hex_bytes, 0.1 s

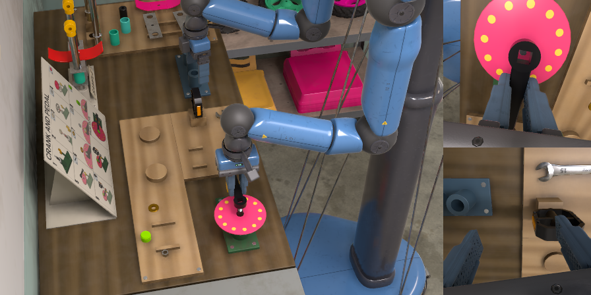R -81 1321 1634, 0 100 0, 36 0 -93, 88. L 24 1336 1194, 0 100 -1, -98 0 -19, 19. Base. Camera 2295, -1 71 71, 100 1 0

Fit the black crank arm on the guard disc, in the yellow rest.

8008008008008008001057FA80184D800800800E9C800800800
